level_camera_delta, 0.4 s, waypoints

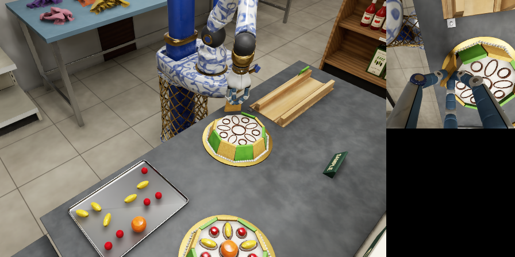R 168 715 911, -1 100 9, 11 9 -99, 4, tips 0 -15 146, 6 4 146, -6 4 146. Base. Camera 1675, 1 69 73, 100 -1 0

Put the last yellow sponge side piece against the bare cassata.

R498517499499500500496t500506498i493496496m506496497 B500500500
